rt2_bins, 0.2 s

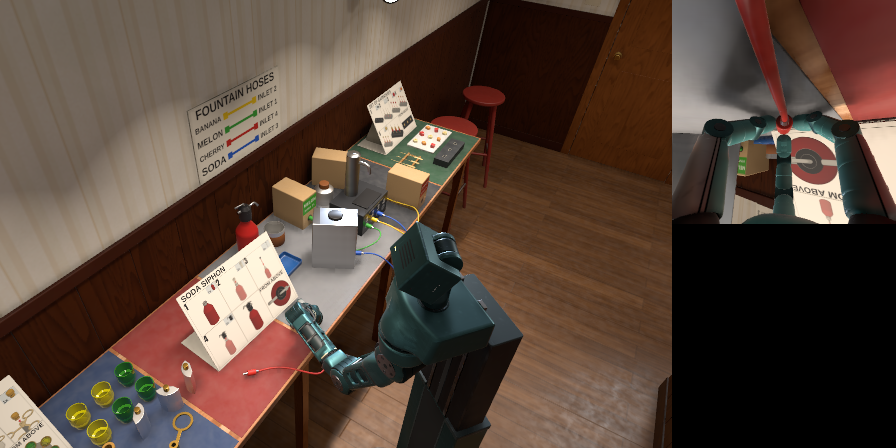R 165 -555 878, 4 -72 -69, 88 -30 36, 20, tips 0 -20 149, 17 10 149, -14 8 149. Base. Camera 493 558 2286, -29 -71 -64, -94 35 4

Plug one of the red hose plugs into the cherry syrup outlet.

0 128 128 131 128 128 128 217 128 128 128 128 128 128 128 128 128 128 128 128
